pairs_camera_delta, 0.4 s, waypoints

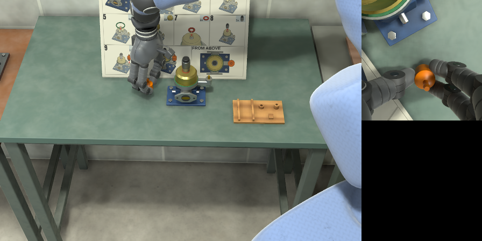R -94 -111 1477, -1 69 73, -56 60 -57, 15, tips 0 -19 176, 15 18 177, -15 18 178. Base. Camera 1070, -1 -66 -75

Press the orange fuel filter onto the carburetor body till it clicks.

position x=+5 y=-43 z=-49 rotation rx=-0.1 ry=-0.7 rz=-0.7 grip=-14 thumb thumb_x=+0 thumb_y=+21 thumb_z=-9 index index_x=+0 index_y=-16 index_z=-6 middle middle_x=+0 middle_y=-19 middle_z=-7 | base forward=+0 left=+0 turn_left=+0.0
